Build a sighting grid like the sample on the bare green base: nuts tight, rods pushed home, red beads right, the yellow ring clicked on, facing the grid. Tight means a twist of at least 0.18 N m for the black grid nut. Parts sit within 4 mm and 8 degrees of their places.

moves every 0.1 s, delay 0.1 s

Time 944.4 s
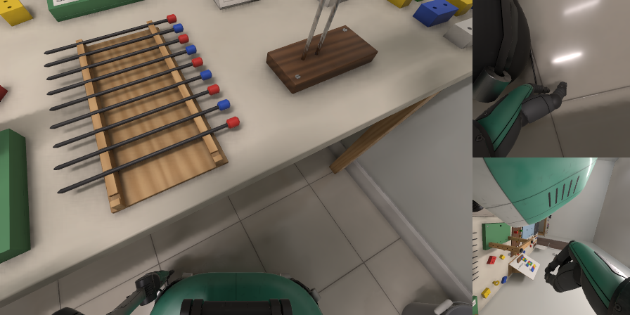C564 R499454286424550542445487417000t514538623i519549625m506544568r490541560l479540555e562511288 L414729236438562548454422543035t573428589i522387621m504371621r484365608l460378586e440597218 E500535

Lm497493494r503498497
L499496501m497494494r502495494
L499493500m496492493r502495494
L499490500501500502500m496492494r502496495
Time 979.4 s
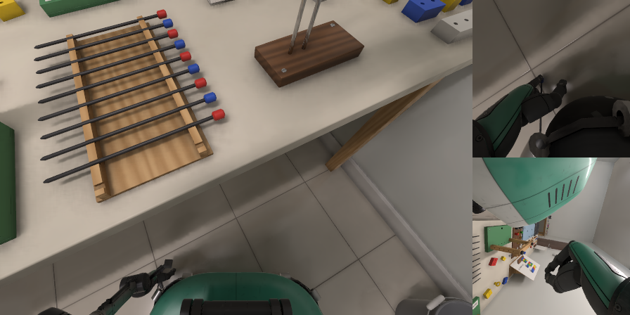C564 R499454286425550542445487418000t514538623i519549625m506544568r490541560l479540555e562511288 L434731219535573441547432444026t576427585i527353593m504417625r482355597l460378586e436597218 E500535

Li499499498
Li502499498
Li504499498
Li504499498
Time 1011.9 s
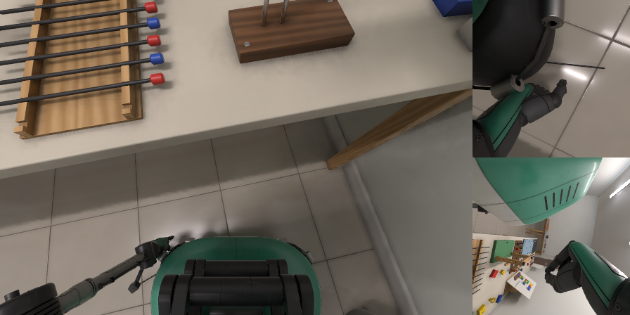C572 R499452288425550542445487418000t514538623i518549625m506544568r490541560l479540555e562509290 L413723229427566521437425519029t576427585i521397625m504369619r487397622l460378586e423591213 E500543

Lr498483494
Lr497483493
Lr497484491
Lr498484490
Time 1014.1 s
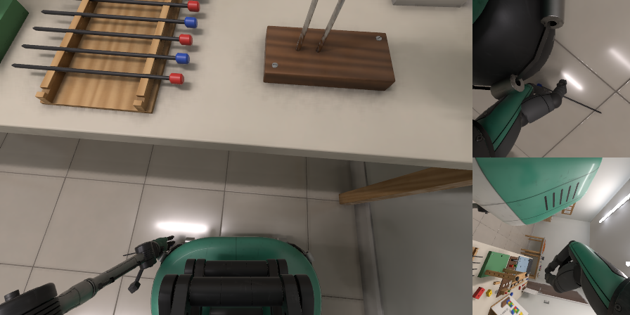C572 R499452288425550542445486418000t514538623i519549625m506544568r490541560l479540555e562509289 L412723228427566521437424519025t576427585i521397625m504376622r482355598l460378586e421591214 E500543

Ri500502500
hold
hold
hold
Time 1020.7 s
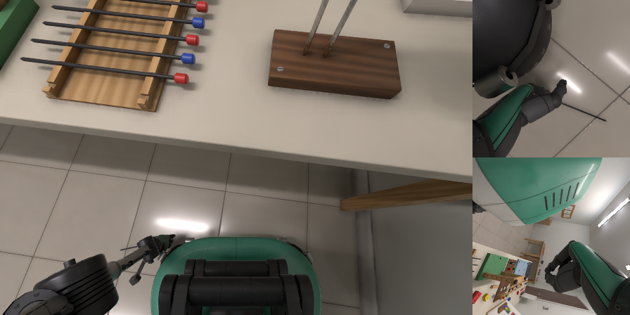C572 R499452288425550542445487418000t514538623i519549625m506544568r490541560l479540555e562509290 L412728231429567522438426525025t576427585i521397625m504376622r484366608l460378586e439595224 E500543

hold
hold
hold
hold
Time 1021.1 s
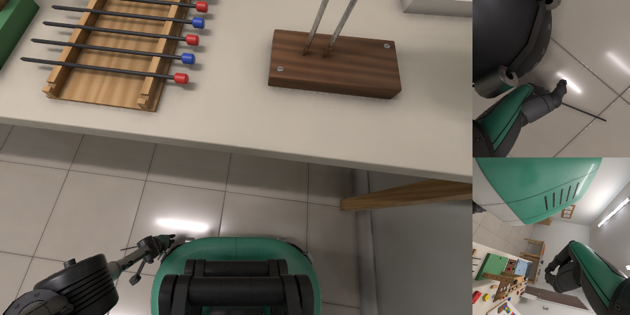C572 R499452288425550542445487418000t514538623i519549625m506544568r490541560l479540555e562509290 L412728231429567522438426525025t576427585i521397625m504376622r483359601l460378586e439595224 E500543

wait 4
L499499498502496501500
L498499495503492501500
L497499495502493501500
L498500498
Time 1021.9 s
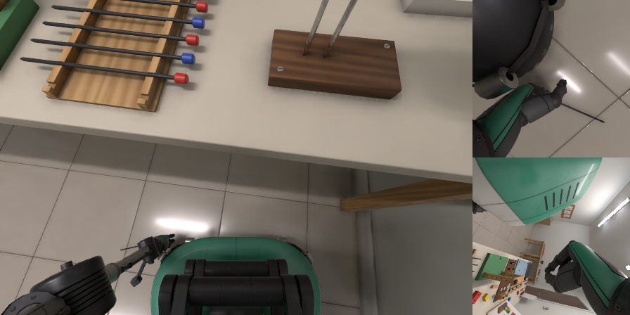C572 R499452288425550542445487418000t514538623i519549625m506544568r490541560l479540555e562509290 L412728230427565519438424521025t576427585i521397625m504376622r483358601l460378586e438595223 E500543

hold
L500500501
L500499502
L500499502
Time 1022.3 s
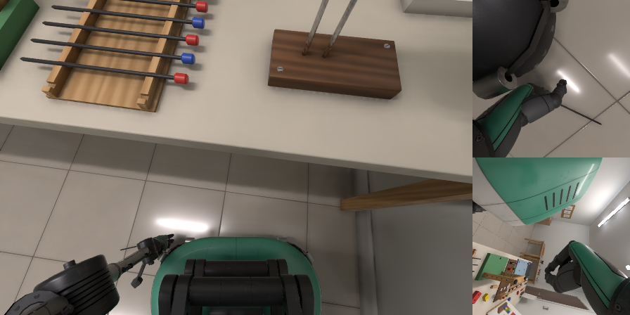C572 R499452288425550542445487418000t514538623i519549625m506544568r490541560l479540555e562509290 L411728230426565518438424519025t576427585i521397625m504376622r483358601l460378586e439595223 E500543

hold
L500500501
hold
hold
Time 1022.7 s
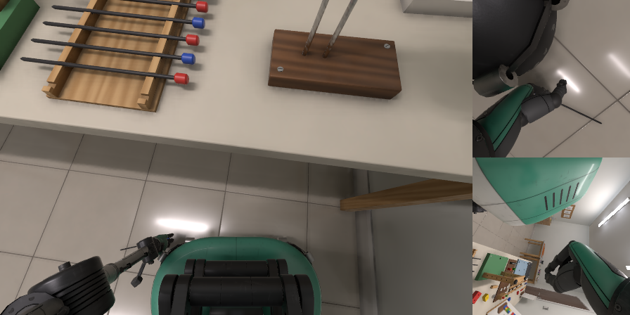C572 R499452288425550542445487418000t514538623i519549625m506544568r490541560l479540555e562509290 L411728230426565518438424519025t576427585i521397625m504376622r483358601l460378586e438595223 E500543

hold
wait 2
L499500501
hold
hold
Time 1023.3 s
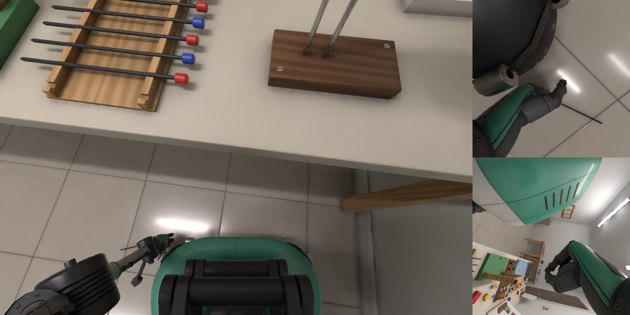C572 R499452288425550542445487418000t514538623i519549625m506544568r490541560l479540555e562509290 L411728231426565518438424519025t576427585i521397625m504376622r483358601l460378586e439595224 E500543

hold
hold
Le504500502
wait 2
L500499500
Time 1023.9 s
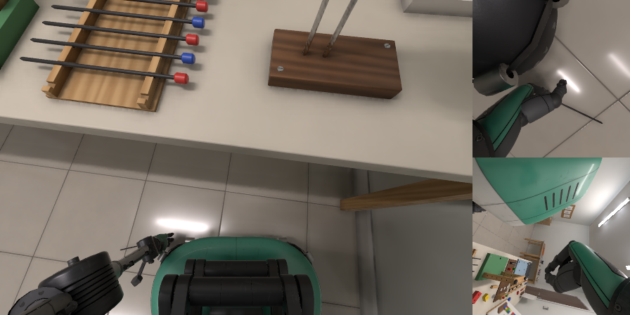C572 R499452288425550542445487418000t514538623i519549625m506544568r490541560l479540555e562509290 L411728231426565518437424519025t576427585i521397625m504376622r483358601l460378586e441595225 E500543

Le501500500
hold
hold
hold
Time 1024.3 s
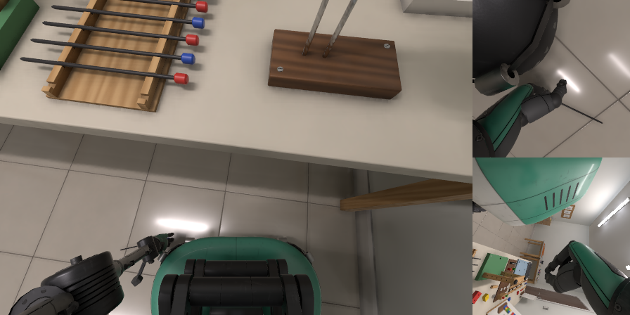C572 R499452288425550542445487418000t514538623i519549625m506544568r490541560l479540555e562509290 L411728231426565518438424519025t576427585i521397625m504376622r483358601l460378586e441595225 E500543

Lr501507506
Lr501508507
hold
hold
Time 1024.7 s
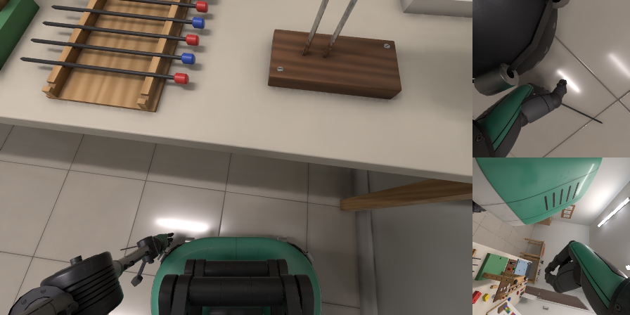C572 R499452288425550542445487418000t514538623i519549625m506544568r490541560l479540555e562509290 L411728231426565518438424519025t576427585i521397625m504376622r484364605l460378586e441595225 E500543

hold
hold
hold
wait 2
Ri499501500 Lt510527514
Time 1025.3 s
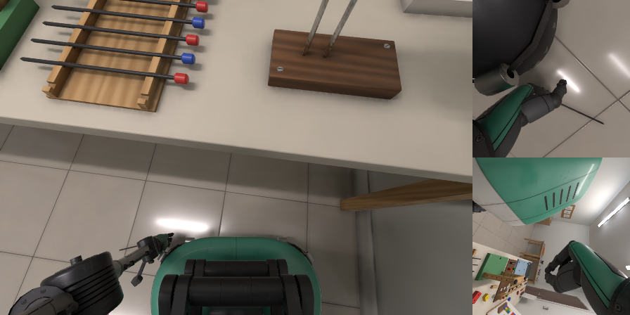C572 R499452288425550542445487418000t514538623i519549625m506544568r490541560l479540555e562509290 L411728231426565518438424519025t576427585i521397625m504376622r484366608l460378586e441595225 E500543

Lt512532511i500513503
Lt511534510i502518504
Lt507540506i502518503
Lt505544502i501518501
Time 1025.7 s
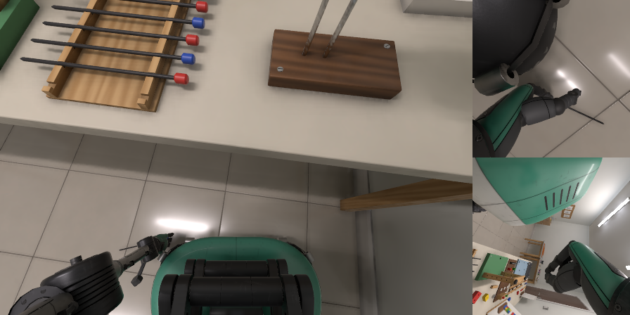C572 R499452288425550542445487418000t514538623i518549625m506544568r490541560l479540555e562509290 L411728231426565518438424519050t588458596i522411628m504376622r484366608l460378586e441595225 E500543

Lt501539501i499518500
Ri500502500 Lt496529500i499518499
Ri500502500 Lt493516503i499518497
Ri500502500 Lt490509505i499516497
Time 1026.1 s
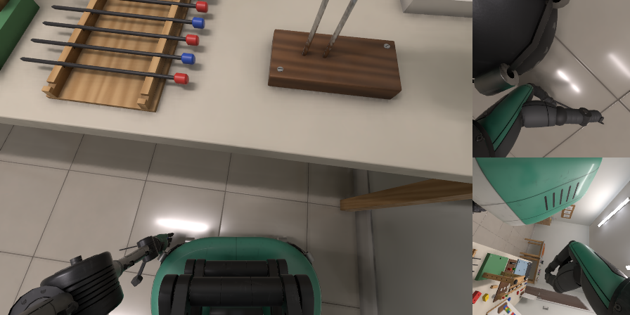C572 R499452288425550542445487418000t514538623i518549625m506544568r490541560l479540555e562509290 L411728231426565518438424519084t589504600i522432629m504376622r484366608l460378586e441595225 E500543

Ri500502500 Lt486506508
Ri500502500 Lt484504509
Ri500502500 Lt481504510i500502499
Ri500502500 Lt481502509
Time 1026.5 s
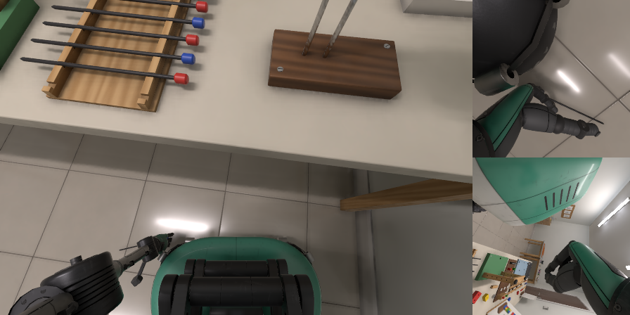C572 R499452288425550542445487418000t514538623i518549625m506544568r490541560l479540555e562509290 L411728231426565518438424519086t573512609i521445626m504376622r484366608l460377586e441595225 E500543

Ri500502500 Lt481502508
Ri500502500 Lt481501507
Ri500502500 Lt480500505
Ri500502500 Lt481500504
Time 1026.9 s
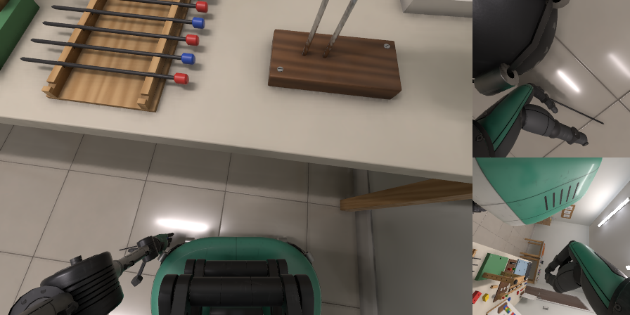C572 R499452288425550542445487418000t514538623i518549625m506544568r490541560l479540555e562509290 L411728231426565518438424519087t549514619i521446625m504376622r484366608l460377586e441595225 E500543

Ri500502500 Lt481500503
Ri500502500 Lt479499502
Ri500502500 Lt482498501
Ri500502500
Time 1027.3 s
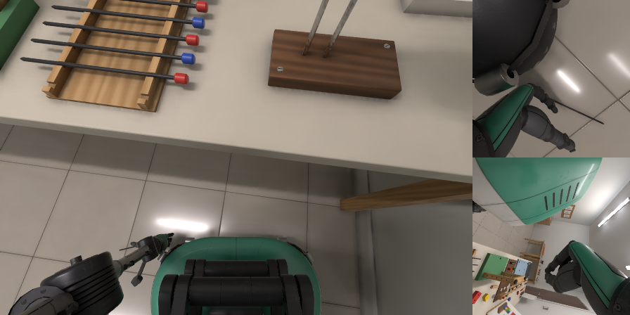C572 R499452288425550542445487418000t514538623i518549625m506544568r490541560l479540555e562509290 L411728231426565518438424519087t524513623i521446625m504376622r484366608l460377586e441595225 E500543

Ri500502500
Ri500502500 Lt498500500
Ri500502500
Ri500502500
Ri500502500
Ri500502500
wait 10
Lr499492493
hold
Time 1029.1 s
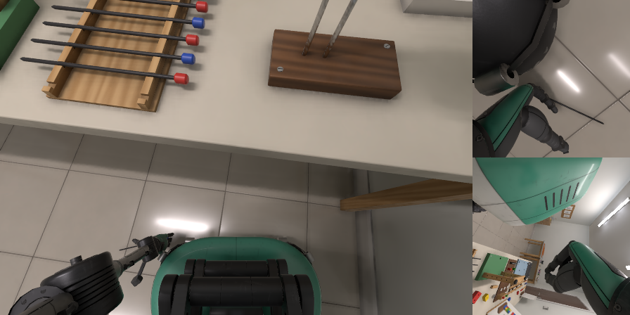C572 R499452288425550542445487418000t514538623i519549625m506544568r490541560l479540555e562509290 L411728231426565518438424519086t515512623i521446625m504376622r484366608l460377586e441595225 E500543

hold
hold
hold
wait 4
L499499499e488499494
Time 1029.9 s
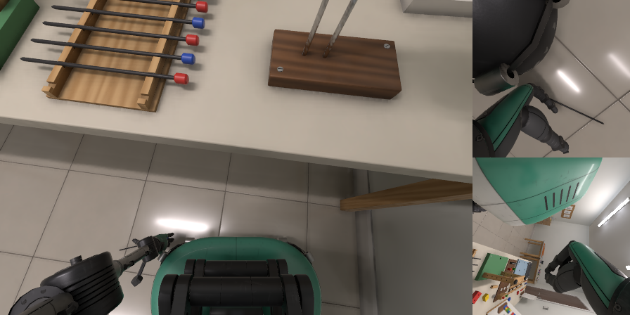C572 R499452288425550542445487418000t514538623i519549625m506544568r490541560l479540555e562509290 L411728231426565518438424519086t515512623i521446625m504376622r483358601l460377586e441595225 E500543

L497498498e474497486
L497492498e459493478
L498487499e457490478
L497488492498501502500
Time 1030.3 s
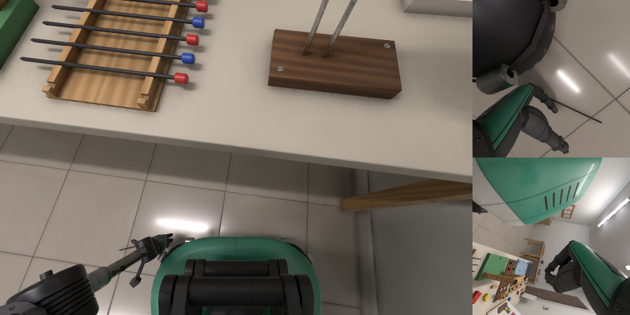C572 R499452288425550542445487418000t514538623i519549625m506544568r490541560l479540555e562509290 L410726230426565518438424519086t515512623i521446625m504376622r483358601l460377585e432594220 E500543

L496494484496502504500
L495498480495502505500
L495498480495502505500
L497498487
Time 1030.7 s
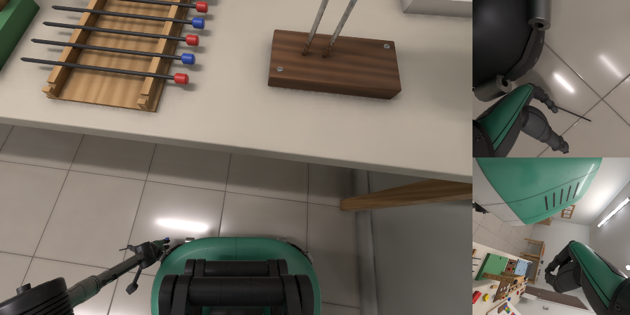C572 R499452288425550542445487418000t514538623i519549625m506544568r490541560l479540555e562509290 L408724224423562516442422524086t515512623i521446625m504376622r483358601l460377585e425592215 E500543

L499499495
hold
hold
hold
B506499500
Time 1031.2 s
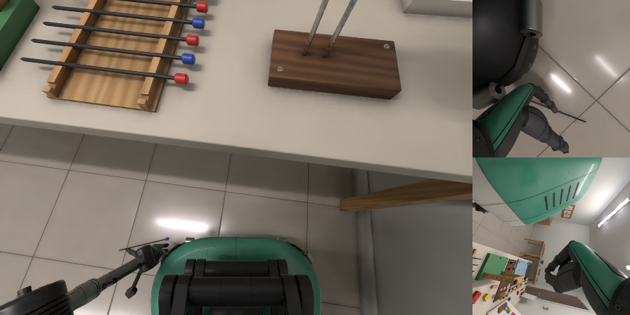C572 R499452288425550542445487418000t514538623i519549625m506544568r490541560l479540555e562509290 L408723222422561515444422526086t515512623i521446625m504376622r483358601l460377585e425592214 E500543

B514496501
B523494501
B525493501
B523494501
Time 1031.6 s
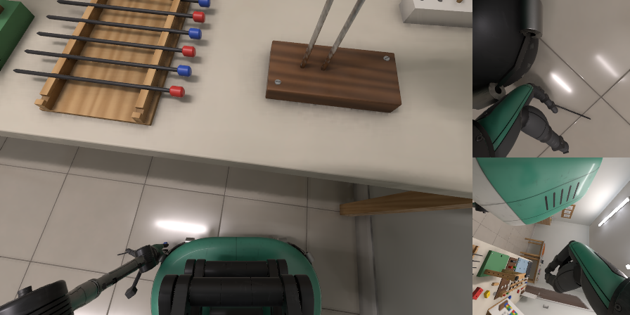C571 R499452288425550542445487418000t514538623i519549625m506544568r490541560l479540555e562509289 L408723222422561515444422526086t515512623i521446625m504376622r483358601l460377585e425592213 E500543

B514496501
hold
hold
hold
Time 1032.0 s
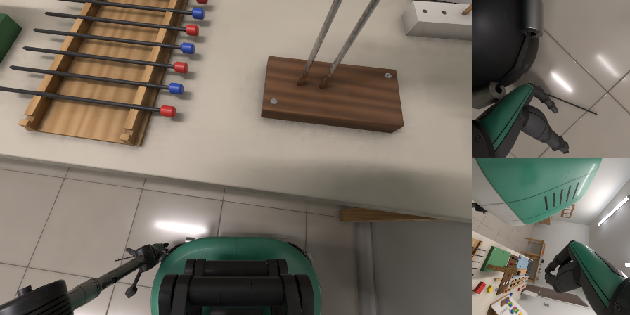C572 R499452288425550542445486418000t514538623i519549625m506544568r490541560l479540555e562509290 L408723222422561515444422526086t515512623i521446625m504376622r483358601l460377585e425592214 E500543

hold
hold
hold
hold
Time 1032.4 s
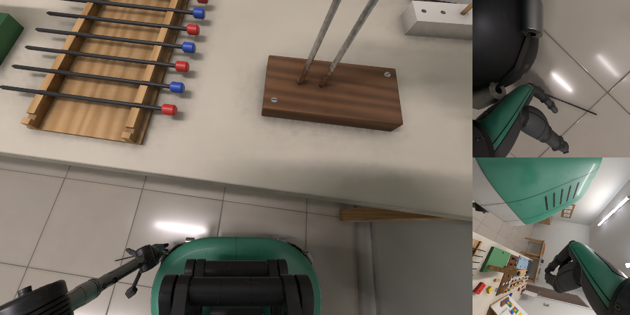C572 R499452288425550542445487418000t514538623i519549625m506544568r490541560l479540555e562509290 L408723222422561515444422526086t515512623i521446625m504376622r483358601l460377585e425592214 E500543

hold
hold
L500505500
L501509500
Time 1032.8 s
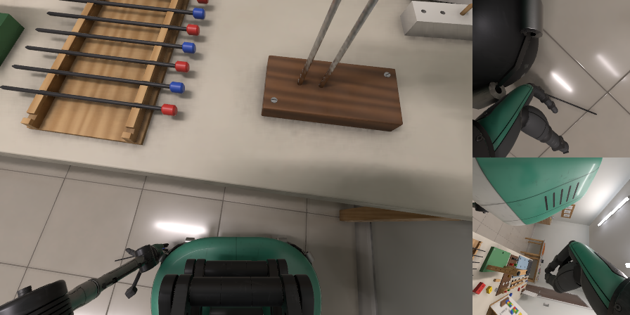C572 R499452288425550542445487418000t514538623i519549625m506544568r490541560l479540555e562509290 L408724222422561515444422526086t515512623i521446625m504376622r483358601l460377585e425592214 E500543

Ri500502500 L502509501
L501506500
L500503501
L500500502e515502509
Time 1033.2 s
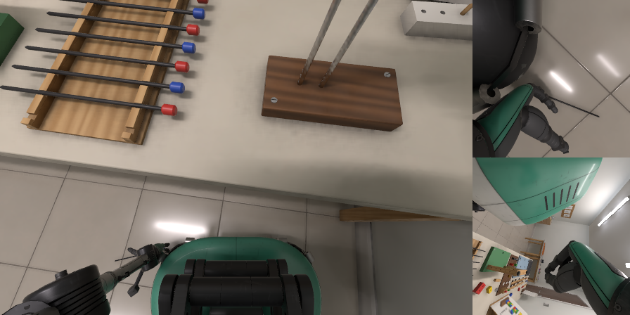C572 R499452288425550542445487418000t514538623i519549625m506544568r490541560l479540555e562509290 L408727222422561515444421526086t515512623i521446625m504376622r483358601l460377585e436595219 E500543

Le505500504
L499499502
hold
L500500501
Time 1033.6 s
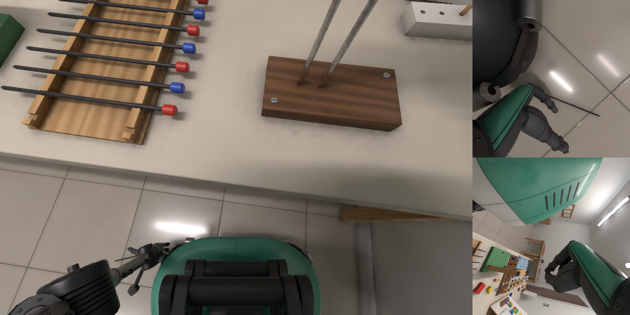C571 R499452288425550542445487418000t514538623i519549625m506544568r490541560l479540555e562509290 L408727223422561515444421526086t515512623i521446625m504376622r483358601l460377585e440595222 E500543

L500500501
hold
L500500501
Le494500497
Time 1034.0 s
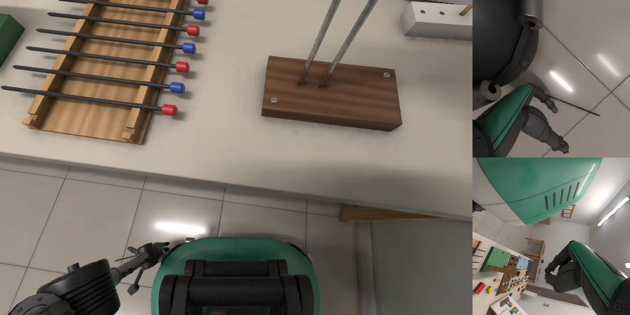C571 R499452288425550542445487418000t514538623i519549625m506544568r490541560l479540555e562509290 L408727223422561515444422526086t515512623i521446625m504376622r483358601l460377585e440595222 E500543

L500500501
hold
hold
L500499501
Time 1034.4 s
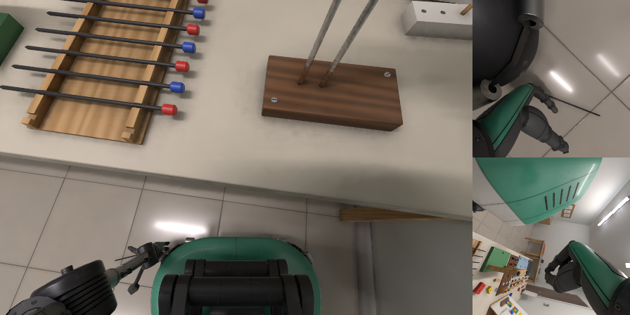C572 R499452288425550542445487418000t514538623i519549625m506544568r490541560l479540555e562509290 L408727223422561515444422526086t515512623i521446625m504376622r483358601l460377585e439595221 E500543

hold
hold
hold
hold
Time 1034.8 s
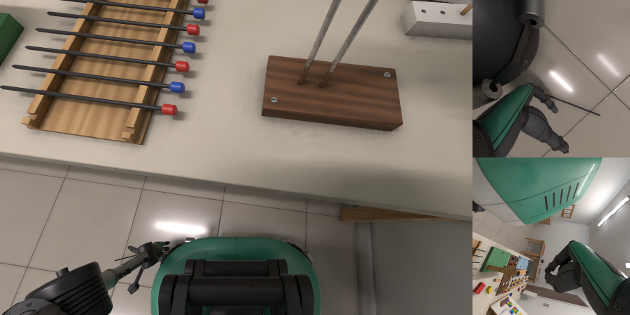C572 R499452288425550542445487418000t514538623i519549625m506544568r490541560l479540555e562509290 L408727223422561515444421526086t515512623i521446625m504376622r483358601l460377585e437595221 E500543

hold
hold
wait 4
L501500501
hold
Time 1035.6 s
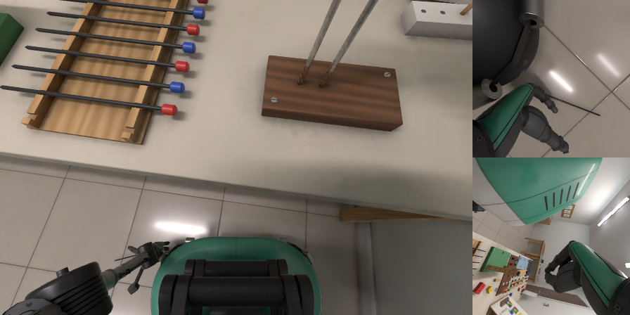C572 R499452288425550542445487418000t514538623i519549625m506544568r490541560l479540555e562509290 L408727223422561515444421526086t515512623i521446625m504376622r483358601l460377585e437595221 E500543

hold
hold
L501500501
hold
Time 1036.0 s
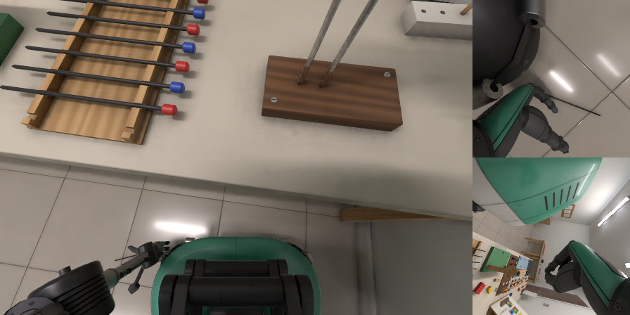C572 R499452288425550542445487418000t514538623i519549625m506544568r490541560l479540555e562509290 L408727224422561515444421526086t515512623i521446625m504376622r483358601l460377585e438595221 E500543

hold
hold
hold
hold
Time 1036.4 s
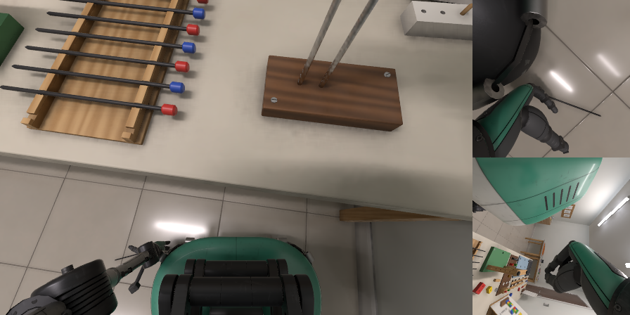C572 R499452288425550542445487418000t514538623i519549625m506544568r490541560l479540555e562509290 L408727224422561515444422526086t515512623i521446625m504376622r483358601l460377585e439595222 E500543

hold
hold
L499499500e506500503
Le509501505
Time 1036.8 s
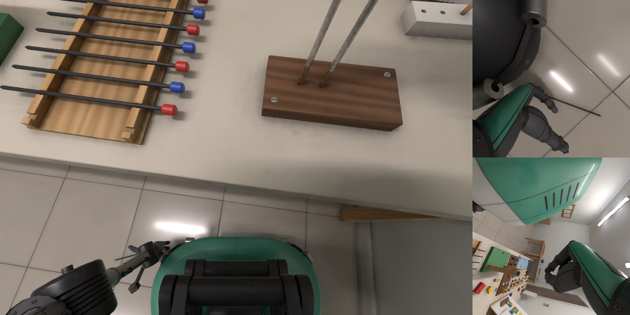C572 R499452288425550542445487418000t514538623i519549625m506544568r490541560l479540555e562509290 L408727224422561515444421526086t515512623i521446625m504376622r483358601l460377585e439595222 E500543

L499500500
L499500500e492500496
Le489499494
Ri499502500 L500499501
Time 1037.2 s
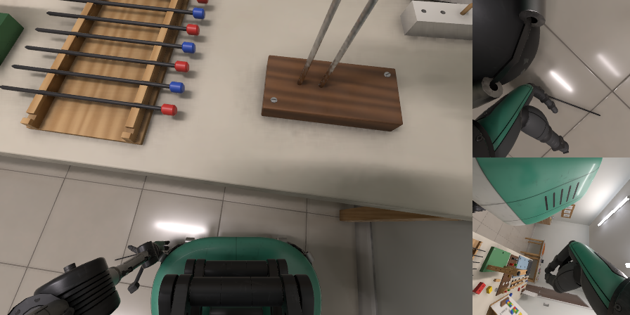C572 R499452288425550542445487418000t514538623i519549625m506544568r490541560l479540555e562509290 L407727224422561515444421526086t515512623i521446625m504376622r483358601l460377585e440595222 E500543

L500499501
hold
hold
Ri500502500
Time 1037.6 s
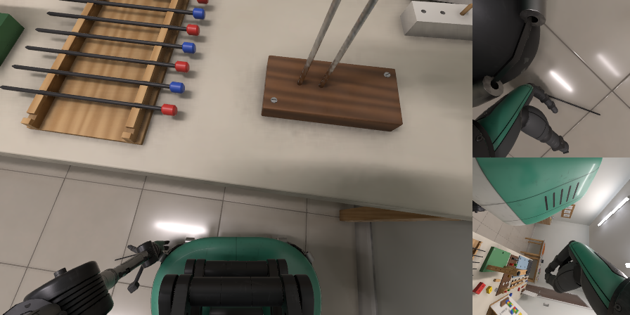C572 R499452288425550542445487418000t514538623i518549625m506544568r490541560l479540555e562509290 L407727224422561515444421526086t515512623i521446625m504376622r483358601l460377585e437595221 E500543

Ri500502500
Ri500502500
Ri500502500
Ri500502500
Ri500502500
Ri500502500 L500500501
Ri500502500
Ri500502500 L500499501
Ri500502500 L500499501
Ri500502500
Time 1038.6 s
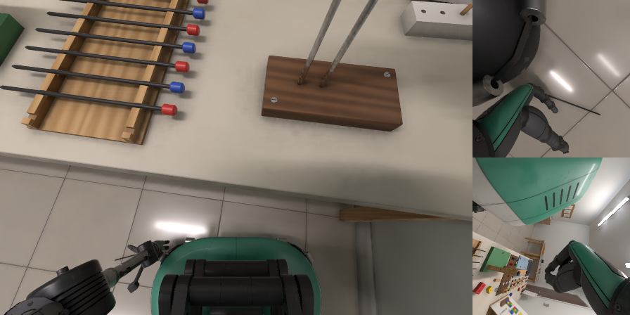C572 R499452288425550542445487418000t514538623i518549625m506544568r490541560l479540555e562509290 L407727225422561515444422526086t515512623i521446625m504376622r483358601l460377585e437595221 E500543

Ri500502500
Ri500502500
Ri500502500
Ri500502500
